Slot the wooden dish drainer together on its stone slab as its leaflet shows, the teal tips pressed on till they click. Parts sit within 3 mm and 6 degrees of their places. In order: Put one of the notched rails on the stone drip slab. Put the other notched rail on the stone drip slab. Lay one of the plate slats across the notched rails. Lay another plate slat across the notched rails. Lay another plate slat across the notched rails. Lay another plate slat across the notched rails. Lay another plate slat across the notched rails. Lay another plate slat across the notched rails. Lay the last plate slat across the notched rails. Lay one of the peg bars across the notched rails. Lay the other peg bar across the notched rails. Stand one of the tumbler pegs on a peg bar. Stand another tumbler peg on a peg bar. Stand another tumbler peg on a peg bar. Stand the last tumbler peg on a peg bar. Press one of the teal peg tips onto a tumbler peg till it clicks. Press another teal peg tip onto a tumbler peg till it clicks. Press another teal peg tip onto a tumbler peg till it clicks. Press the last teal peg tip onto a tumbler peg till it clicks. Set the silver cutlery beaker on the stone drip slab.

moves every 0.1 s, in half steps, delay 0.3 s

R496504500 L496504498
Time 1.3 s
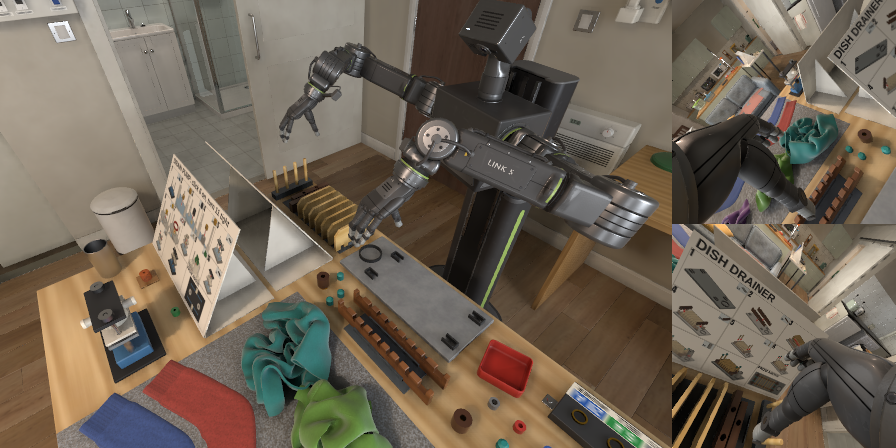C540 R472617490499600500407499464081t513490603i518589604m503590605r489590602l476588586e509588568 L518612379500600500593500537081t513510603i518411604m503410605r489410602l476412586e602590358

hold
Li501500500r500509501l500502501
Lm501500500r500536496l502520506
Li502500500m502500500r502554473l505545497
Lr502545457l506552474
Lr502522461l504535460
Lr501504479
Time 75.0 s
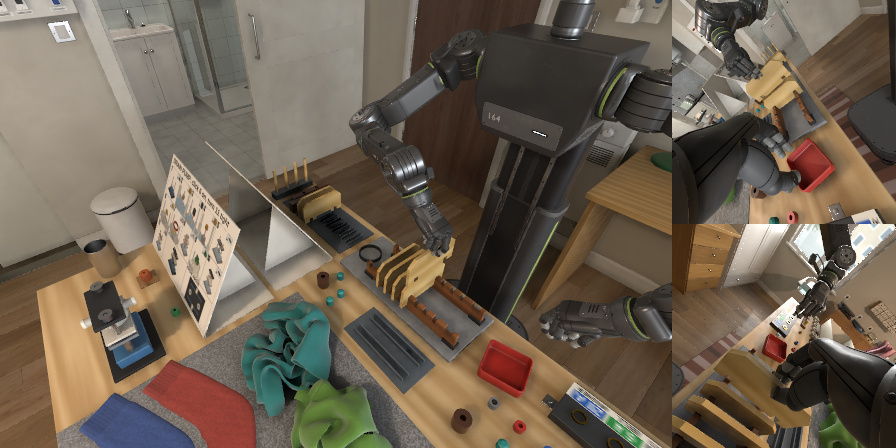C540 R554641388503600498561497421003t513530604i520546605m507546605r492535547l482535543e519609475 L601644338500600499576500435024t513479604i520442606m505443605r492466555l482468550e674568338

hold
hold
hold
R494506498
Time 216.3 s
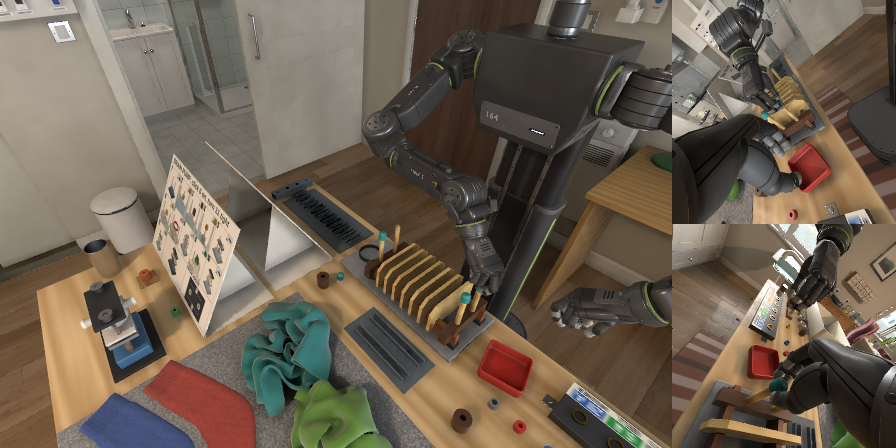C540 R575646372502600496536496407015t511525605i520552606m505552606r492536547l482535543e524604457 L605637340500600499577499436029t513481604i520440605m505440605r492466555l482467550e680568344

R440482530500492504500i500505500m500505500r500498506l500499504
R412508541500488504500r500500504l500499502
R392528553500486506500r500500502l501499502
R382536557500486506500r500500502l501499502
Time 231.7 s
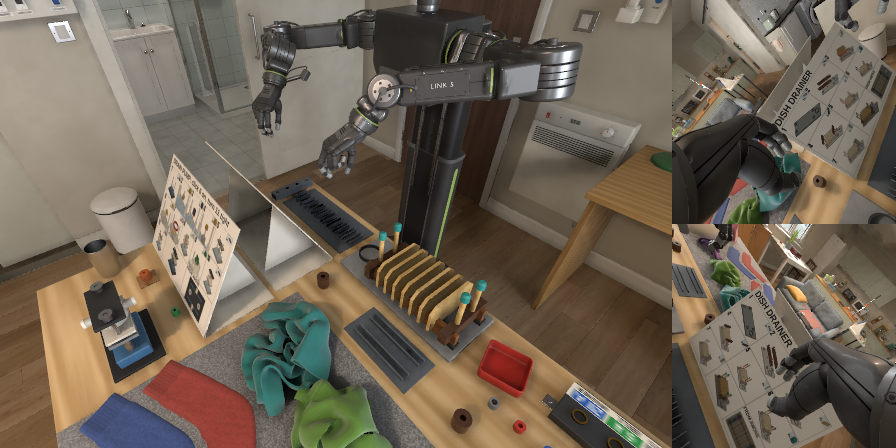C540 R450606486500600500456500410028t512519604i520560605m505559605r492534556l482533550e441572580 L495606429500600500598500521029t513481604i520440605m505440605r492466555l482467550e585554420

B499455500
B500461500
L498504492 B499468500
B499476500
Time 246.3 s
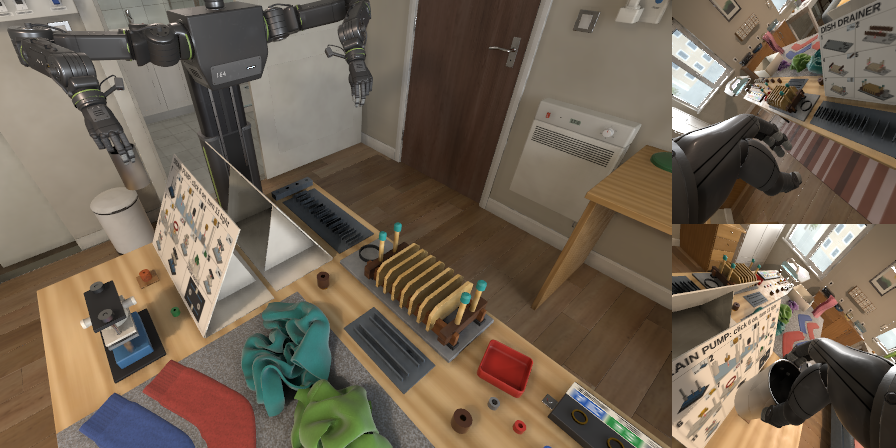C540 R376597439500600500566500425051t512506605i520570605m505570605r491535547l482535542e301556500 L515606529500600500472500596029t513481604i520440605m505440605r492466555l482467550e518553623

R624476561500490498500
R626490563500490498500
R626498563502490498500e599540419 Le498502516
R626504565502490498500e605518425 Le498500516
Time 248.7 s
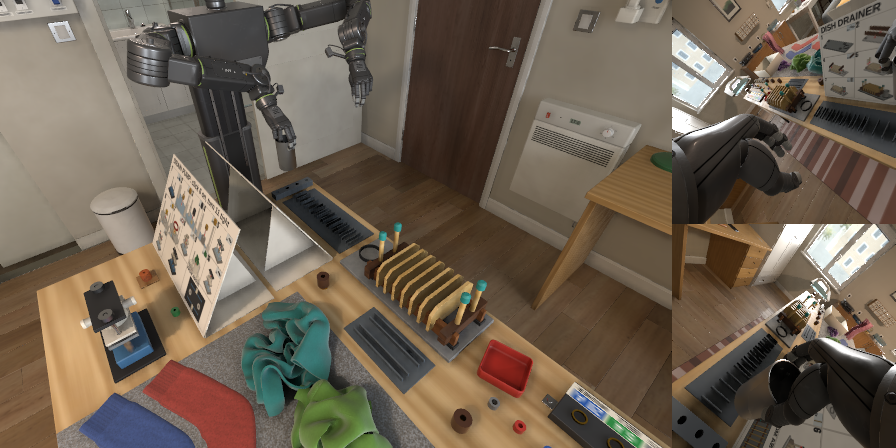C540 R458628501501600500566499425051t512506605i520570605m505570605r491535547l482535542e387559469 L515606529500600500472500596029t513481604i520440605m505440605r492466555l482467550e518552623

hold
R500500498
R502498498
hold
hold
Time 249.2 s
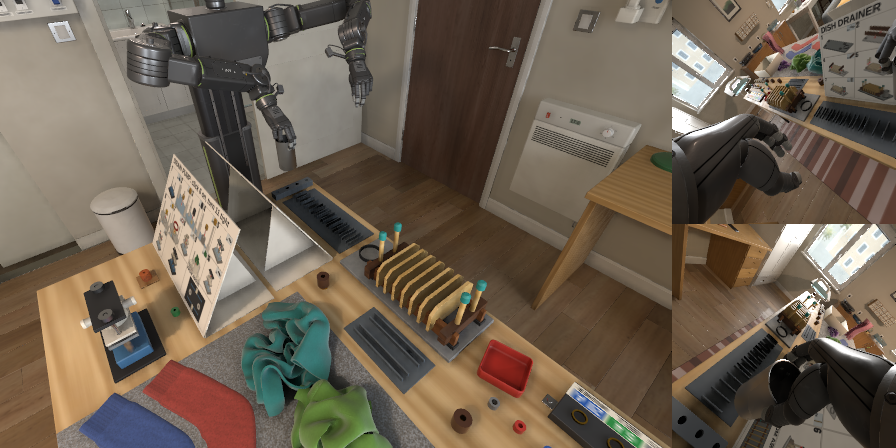C540 R458628501501600500566500425051t512506605i520570605m505570605r491535547l482535542e387559469 L515606529500600500472500596029t513481604i520440605m505440605r492466555l482467550e518552623

hold
hold
B500501499
Rt502521497r500501500 B500504494
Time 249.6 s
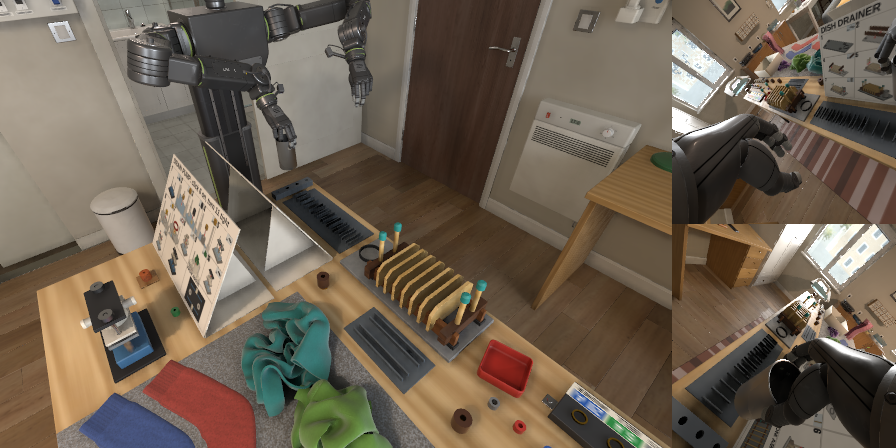C540 R458627501501600500566500425051t512506605i520570605m505570605r491535547l482535542e388559469 L515606529500600500472500596029t513481604i520440605m505440605r492466555l482467550e518552623

B500509488
B501514481
B501519474
B501524467
B501529461
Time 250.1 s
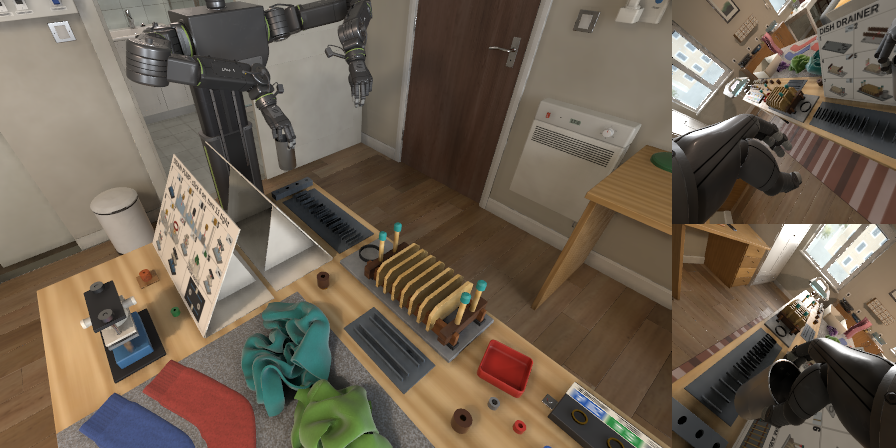C540 R458627501501600500565500424051t513506604i520570605m505570605r491536547l482535542e387559472 L515606527500600500475500597029t513481604i520440605m505440605r492466555l482467550e522552621

B501533454
R508500504500500502500 B502536447
B503540441
B503545437
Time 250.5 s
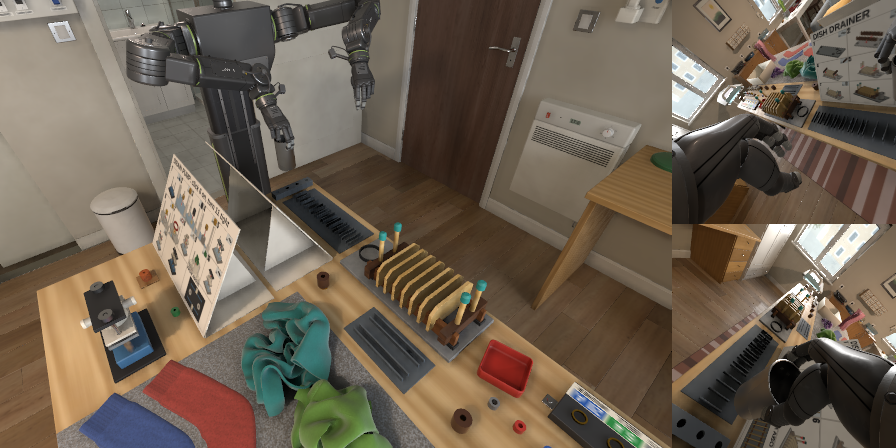C540 R456627501501600500557499418051t513506604i520570605m505570605r491536547l482535542e385559481 L516605521500600500484500599029t513481604i520440605m505440605r492466555l482467550e534553616

B503548434
B502551432
B502553428
B502555424
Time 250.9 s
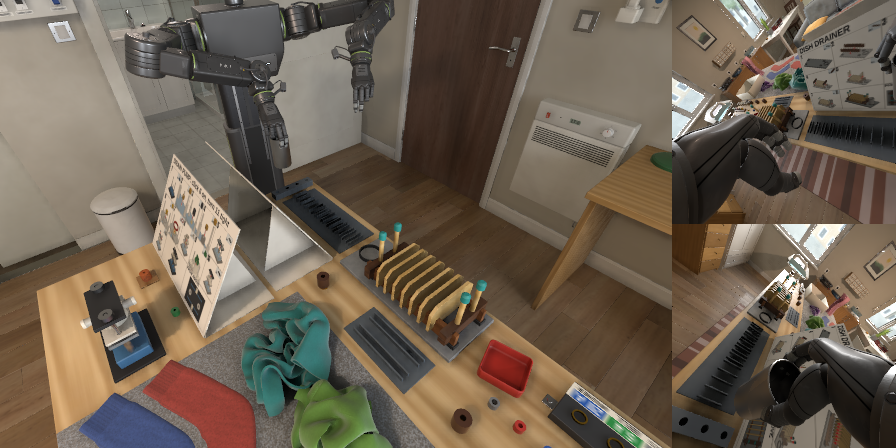C540 R454627503501600500541500409051t513506604i520570605m505570605r491536547l482535542e383559495 L516605512500600500502500600029t513481604i520440605m505440605r492466555l482467550e552554601

B503557421
B503560418
B504561416
B505562415
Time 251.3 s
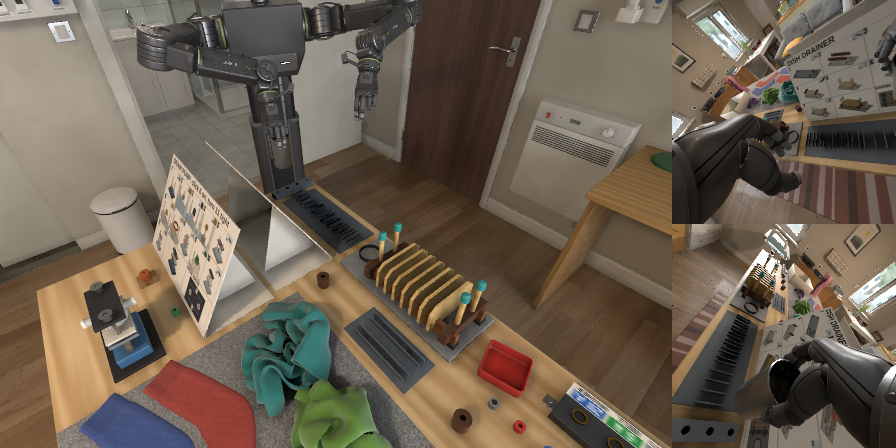C540 R453627504501600500520500402051t513506604i520570605m505570605r491536547l482535542e381559513 L516606500500600500524500597029t513481604i520440605m505440605r492466555l482467550e569554579

Rt500521498i500490499 B506563414
B505564413
B505563414
B505562415
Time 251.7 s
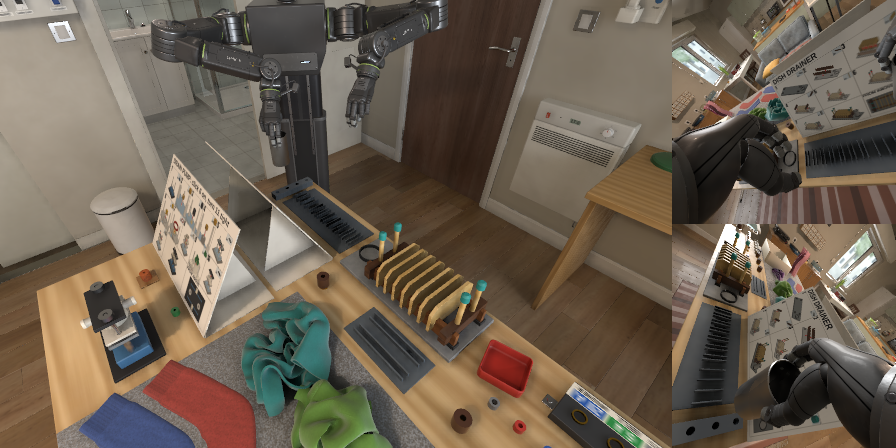C540 R452627507500600500495500400051t513506604i520570605m505570605r491536547l482535542e384559533 L512606487500600500547500588029t513481604i520440605m505440605r492466555l482467550e583554549

B505561416
B505560417
B505560421
B505559425
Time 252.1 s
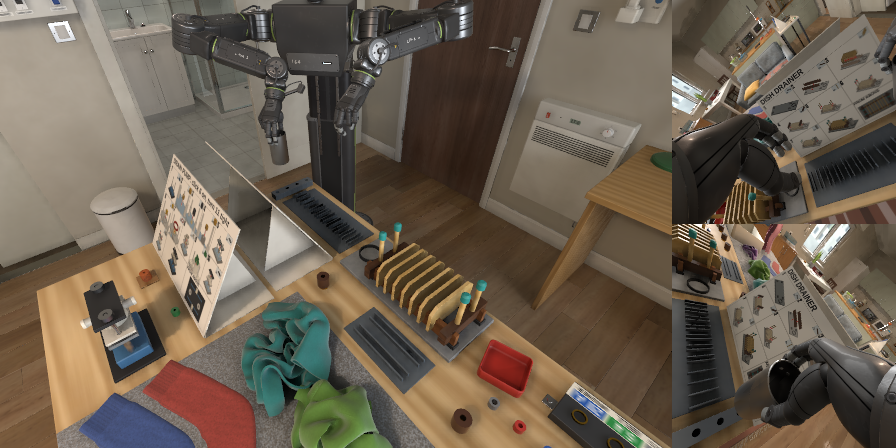C540 R451627510500600500470500405051t512506605i521569605m505570605r491536547l482535542e391559553 L503606475500600500568500573029t513481604i520440605m505440605r492466555l482467550e588554518

B505556427
B505551429
Rt502521497 B504547433
B503544438
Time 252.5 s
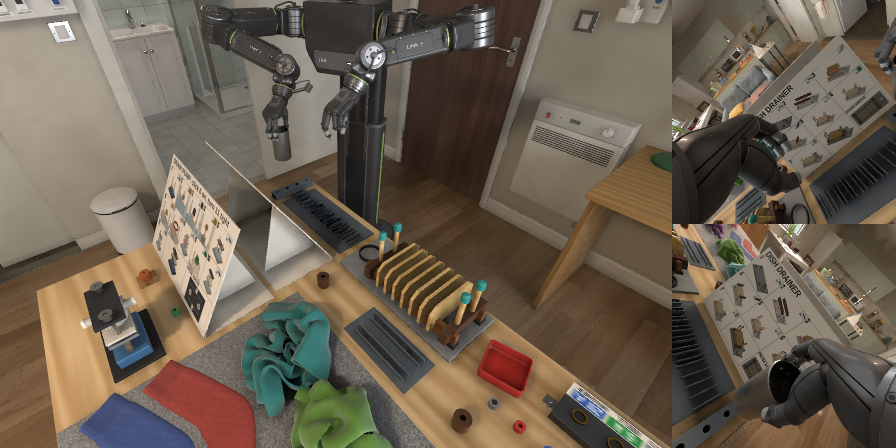C540 R453626513500600499449499414051t512506605i521569605m505570605r491536547l482535542e402560569 L496605467499600500583501555029t513481604i520440605m505440605r492466555l482467550e582553486

B502540443
B501537448
B501533454
B501529461
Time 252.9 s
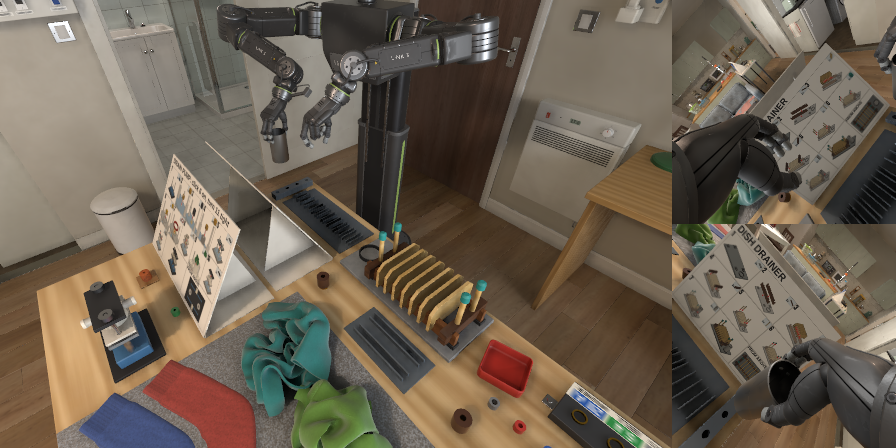C540 R451627514500600500433500426051t512506604i521569605m505570605r491536547l482535542e413560580 L484606460500600500592500538029t513481604i520440605m505440605r492466555l482467550e575553464

B501524467
B501520473
B501515479
B500510486
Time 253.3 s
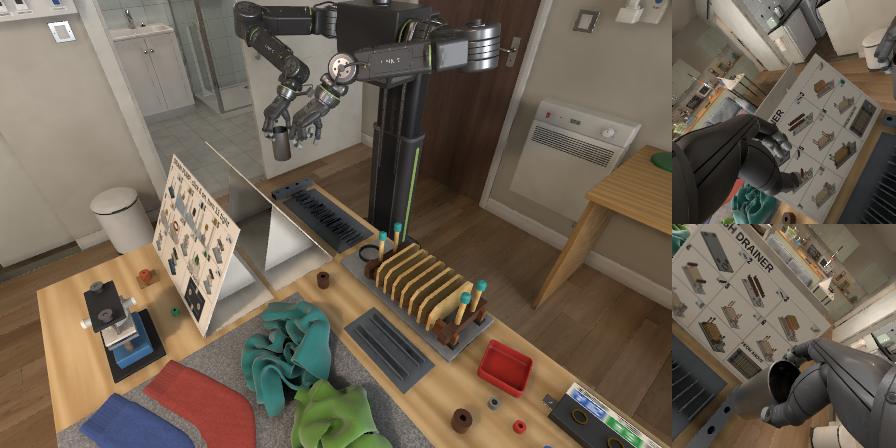C540 R452627515500600500424500435051t513506604i521569605m505570605r491536547l482535542e422560585 L478606458500600500597500526029t513481604i520440605m505440605r492466555l482467550e569553451

B500505493
Rt503521498i498490499 B500504498
B500508500
B499517500
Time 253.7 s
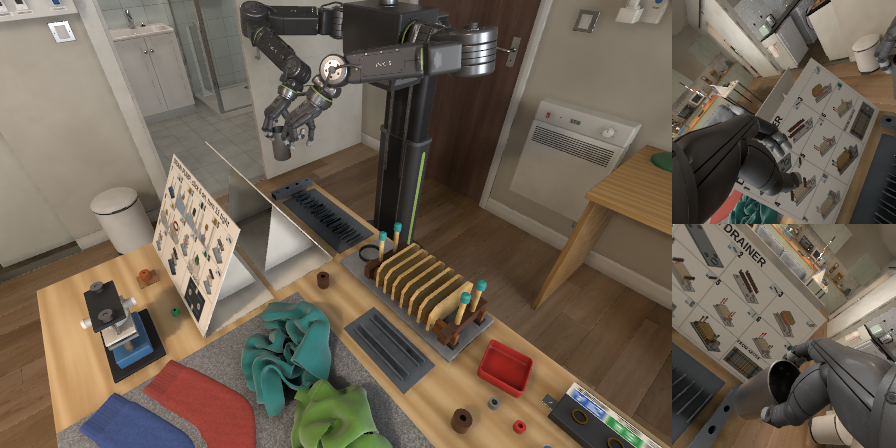C540 R452627516500600500420500439051t513506604i521569605m505570605r491536547l482535542e425560587 L475606457500600500598500520029t513481604i520440605m505440605r492466555l482467550e566553446

B499526500
B498535500
Rt500521497 B498542500
B498549500
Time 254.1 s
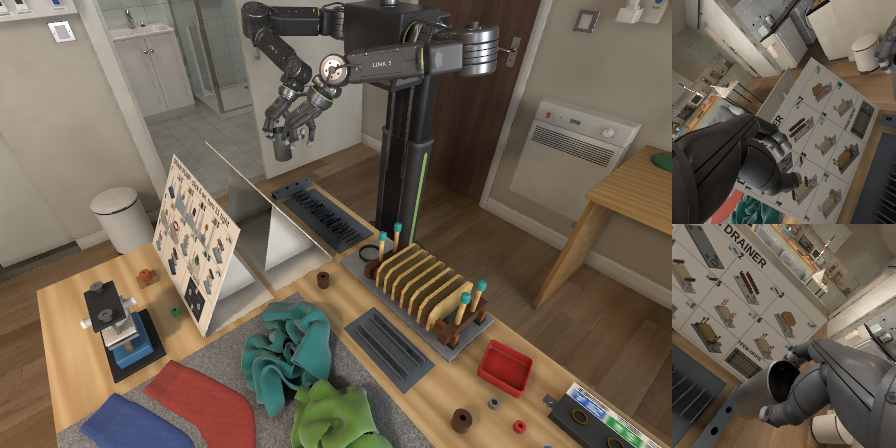C540 R454627513500600499420500440051t514506604i520570605m505570605r491536547l482535542e430560582 L477606455500600500598500520029t513481604i520440605m505440605r492466555l482467550e570553441

B498554499
B498558499
B498561499
B498563500
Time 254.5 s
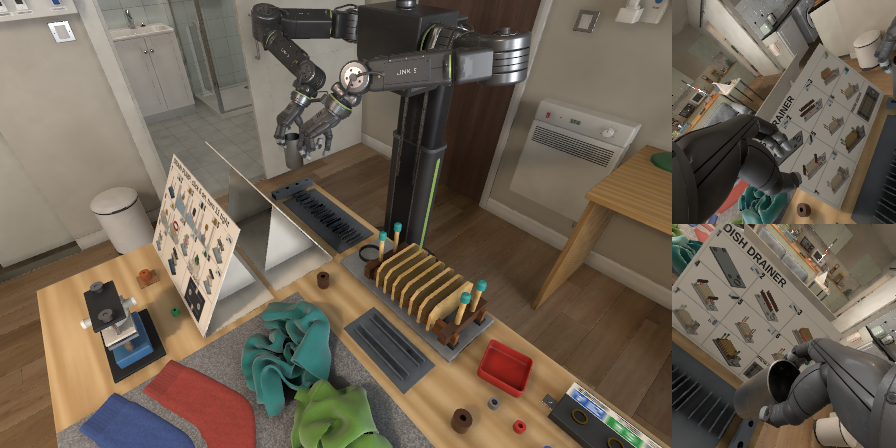C540 R467627498500600499420500440051t514506604i520570605m505570605r491536547l482535542e443560566 L490606439500600500598500520029t513481604i520440605m505440605r492466555l482467550e583553425

B498564500
Rt499521498 B498563499
B497561499
B497557500
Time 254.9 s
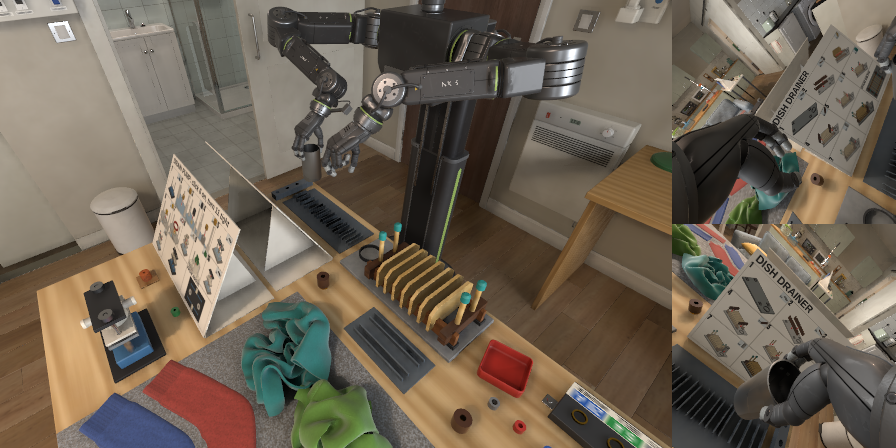C540 R483627478500600500420500440051t514506604i520570605m505570605r491536547l482535542e459560546 L506606419500600500598500520029t513481604i520440605m505440605r492466555l482467550e600553405

B498553500
B499547499
B499541499
B499534500
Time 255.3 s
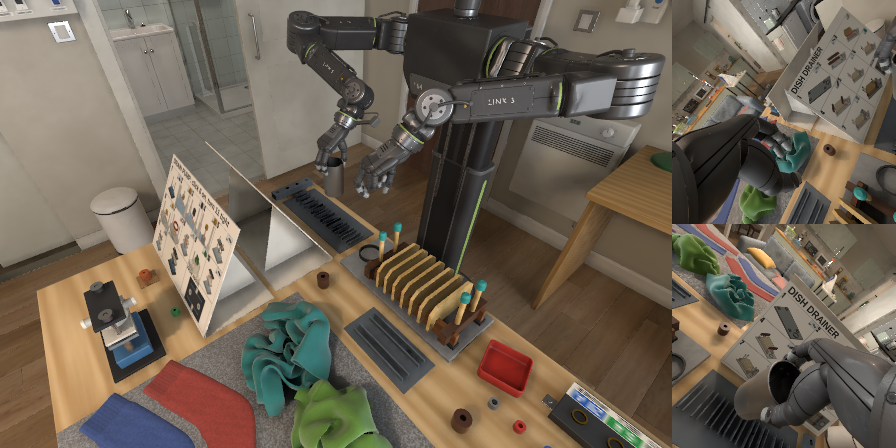C540 R500627458500600500420500440051t512506604i520569605m505570605r491536547l482535542e475560527 L523606399499600500598501520029t513481604i520440605m505440605r492466555l482467550e615553386

B499526500
B499516500
B499507500
hold
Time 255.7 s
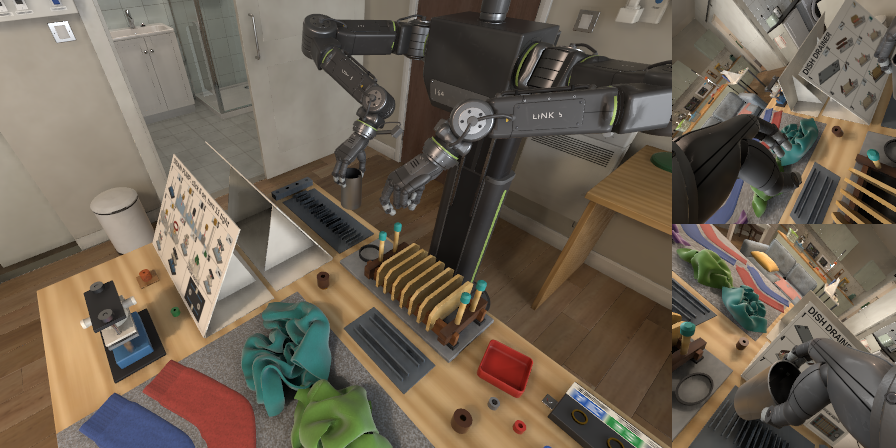C540 R510627445500600500420500440051t512506604i520569605m505570605r491536547l482535542e484560516 L533606386499600500598500520029t513481604i520440605m505440605r492466555l482467550e624553374

hold
hold
hold
hold
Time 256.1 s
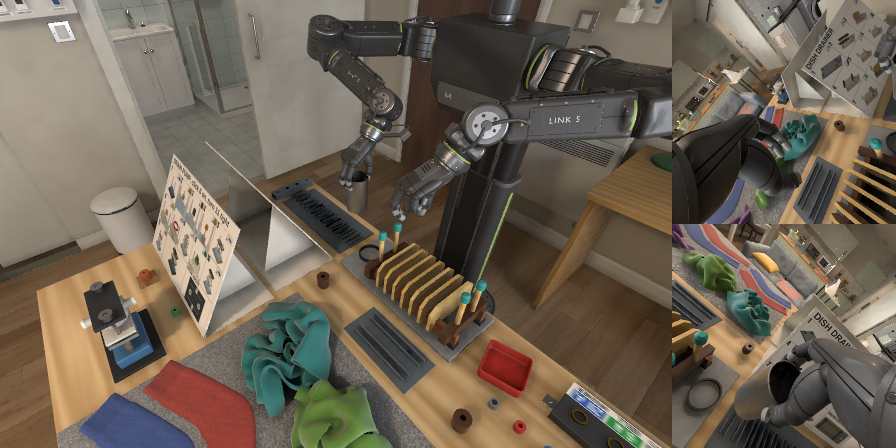C540 R512627443500600500420500440051t512506604i520569605m505570605r491536547l482535542e486560514 L534606384500600500598500520029t513481604i520440605m505440605r492466555l482467550e625553373

Rt502521497
hold
hold
R506516482494500494500e504484488
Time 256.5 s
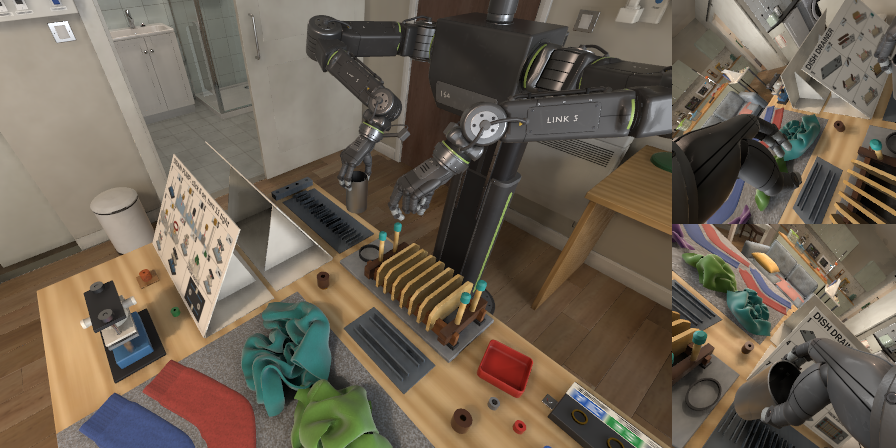C540 R512627443500600500420500440051t512506604i520569605m505570605r491536547l482535542e486560514 L535606384500600500598500520029t513481604i520440605m505440605r492466555l482467550e626553373

R520532462488500490500e512480464
R532560446484500484500e516500448
R536586442482500482500e516532446
R530610452486500486500e514562454 Le534496502
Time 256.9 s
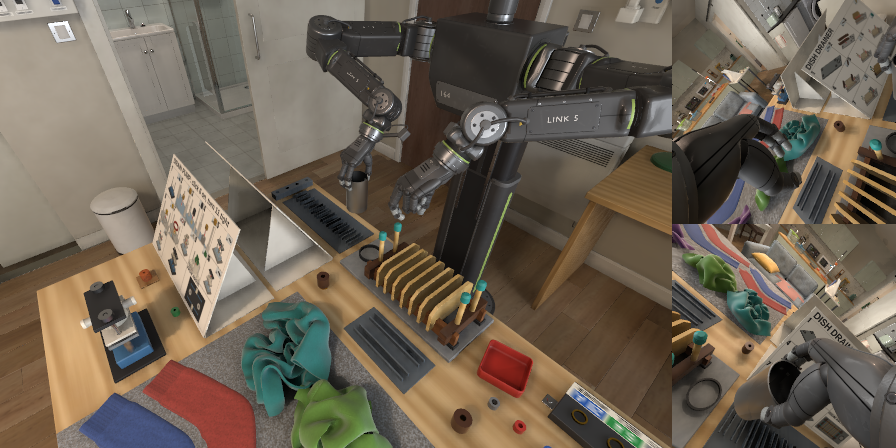C540 R512628442501600498420500440051t513506604i520569605m505570605r491536547l482535542e486560512 L534606384500600500598500520029t513481604i520440605m505440605r492466555l482467550e626553373

R518620468e514576464
R508612484e512580480
R502592494
R500560498
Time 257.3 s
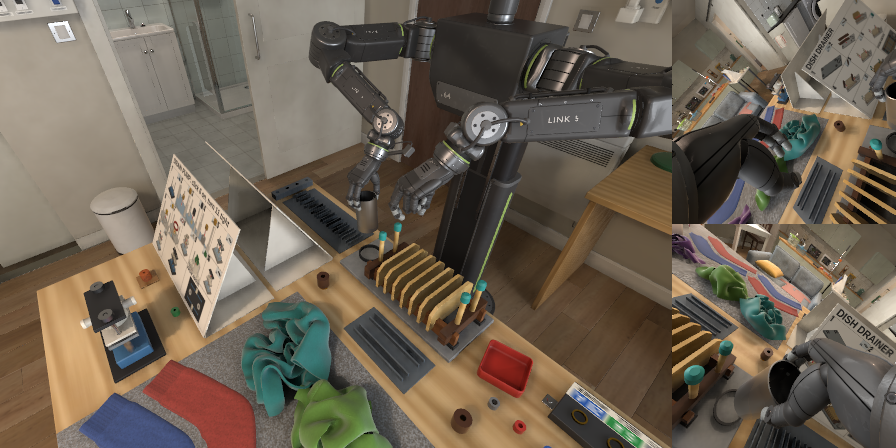C540 R518642433510599490420501440051t513506604i520569605m505570605r491536547l482535542e489568503 L535606384500600500598500520029t513481604i520440605m505440605r492466555l482467550e626553373

hold
hold
hold
hold
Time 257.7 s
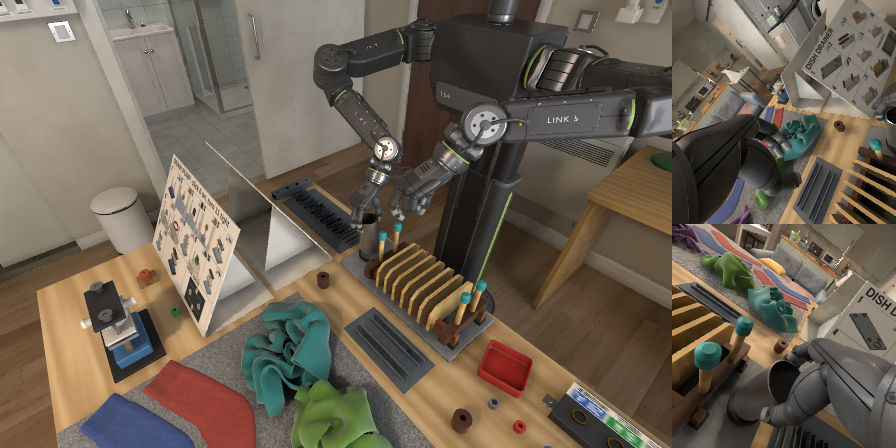C540 R519655432510599488420501440051t513506604i520569605m505570605r491536547l482535542e491577502 L534606384500600500598500520029t513481604i520440605m505440605r492466555l482467550e626553373

hold
hold
hold
R496506498
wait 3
R500510496
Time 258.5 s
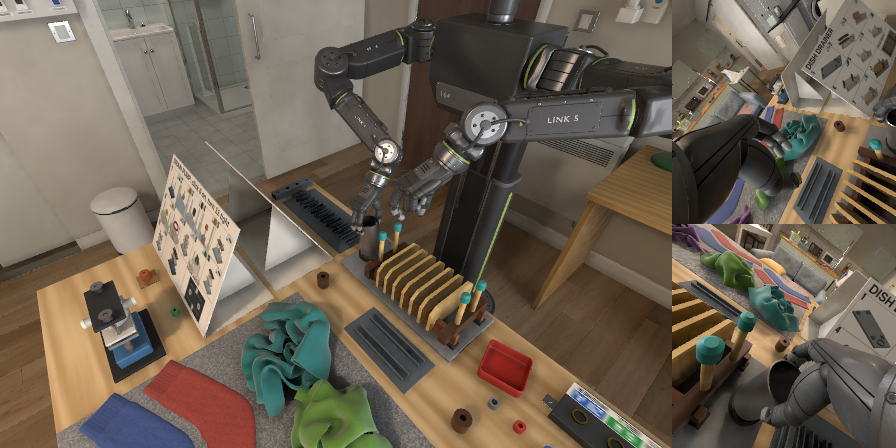C540 R519656432510599488420501440051t513506604i520569605m505570605r491536547l482535542e491578502 L534606384500600500598500520029t513481604i520440605m505440605r492466555l482467550e626553373

R500514494
R500518494
R498516498
R496514502
R494512504502500500500
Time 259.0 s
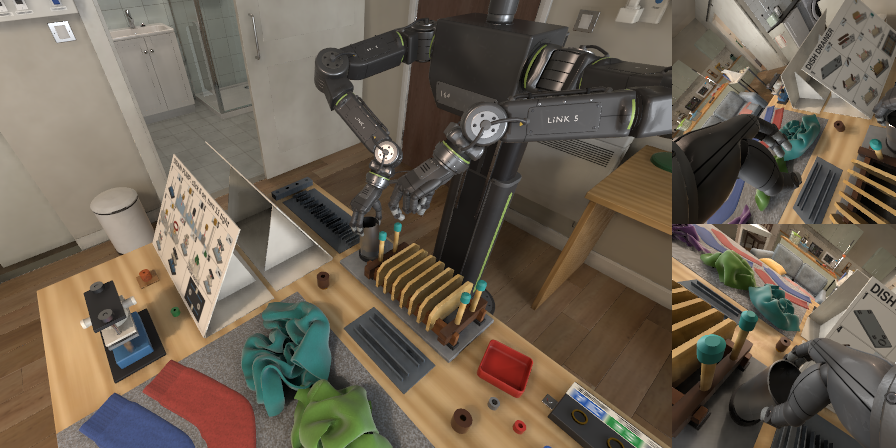C540 R520657431510599488420501440051t513506604i520569605m505570605r491536547l482535542e491579501 L534606384500600500598500520029t513481604i520440605m505440605r492466555l482467550e626553373

R498510498508500504500
R504510490514500510500
R508512482520500514500
R512512480522500516500
